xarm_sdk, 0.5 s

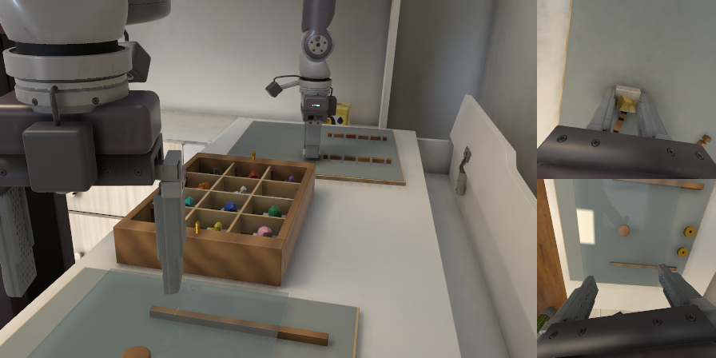R 341 -480 172, 0 0 -100, 96 27 0, 94. L 397 272 30, 0 0 -100, -21 98 0, 35. Base. Camera 519 -747 361, -19 91 -37, 98 22 2
right.set_servo_cartesian([341.3, -480.1, 171.9, 179.8, 0.1, 105.7])
right.set_gripper_position(850)
left.set_servo_cartesian([396.7, 272.2, 30.1, 179.9, 0.0, -167.7])
left.set_gripper_position(316)
base.move(0.0, 0.0, 0.0)

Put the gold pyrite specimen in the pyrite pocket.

right.set_servo_cartesian([341.4, -479.8, 171.8, 179.8, 0.1, 105.7])
left.set_servo_cartesian([397.2, 271.7, 45.8, 179.9, 0.0, -167.8])
left.set_gripper_position(3)
base.move(0.1, 0.0, 0.0)
